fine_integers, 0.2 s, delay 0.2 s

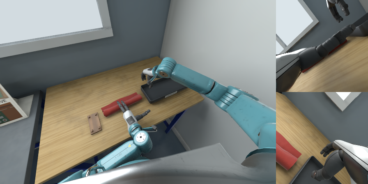R 544 -160 952, 5 1 -100, 95 30 5, 63, tips 15 8 124, 21 86 125, 4 86 125. L 388 -9 843, 47 10 -88, -79 -38 -47, 96, tips 123 -15 39, 26 -143 97, 4 -154 102. Base. Head -12 52. Camera 125 -15 1409, 61 -12 -78, -20 -98 0
54388,-16015,95156,18346,25075,599,6294,1528,800,12407,2137,8578,12496,414,8610,12522,38834,-882,84287,-23043,14920,-5006,9600,12323,-1528,3903,2647,-14348,9668,416,-15370,10156,0,0,0,-2023,9003

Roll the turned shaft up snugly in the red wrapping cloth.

54375,-16038,95115,18346,25073,595,6318,1500,719,12436,2141,8641,12501,407,8631,12530,39540,-681,82128,-22588,15736,-5176,9600,12349,-1558,3967,2644,-14298,9699,401,-15273,10235,-7,15,2,-2030,9003
